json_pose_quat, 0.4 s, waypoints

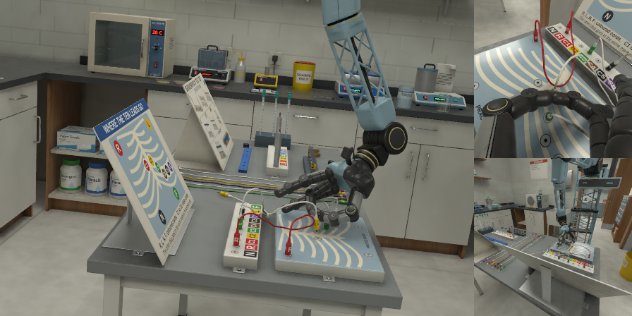R 508 -108 859, 65 43 -63, 61 -79 10, 0, tips 0 -11 156, 30 108 169, 0 6 157, -30 108 170. Camera 908 1138 1298, -15 -96 -24, -99 13 9
{"arm": {"position": [0.508, -0.108, 0.859], "rotation": [0.097, -0.846, -0.312, -0.421], "gripper": 0.000, "thumb": [0.000, -0.011, 0.156], "index": [0.030, 0.108, 0.169], "middle": [0.000, 0.006, 0.157], "ring": [-0.030, 0.108, 0.170]}}

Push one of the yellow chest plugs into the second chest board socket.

{"arm": {"position": [0.510, -0.107, 0.853], "rotation": [0.097, -0.846, -0.313, -0.421], "thumb": [0.000, -0.003, 0.152], "index": [0.030, 0.103, 0.173], "middle": [0.000, -0.009, 0.149], "ring": [-0.030, 0.104, 0.172]}}
